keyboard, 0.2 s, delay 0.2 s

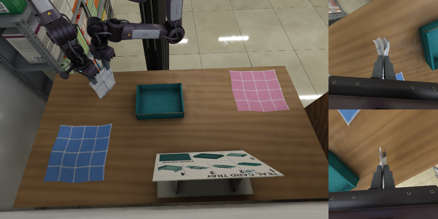R -357 687 523, 1 100 3, -88 0 48, 3. L -307 688 613, -7 99 -12, 88 0 -48, 3. Base. Camera 871, -2 88 47, 100 2 0

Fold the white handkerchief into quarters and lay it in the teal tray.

R> d14 r8 s9 e1 z2 L> d15 r8 s10 e1 x2
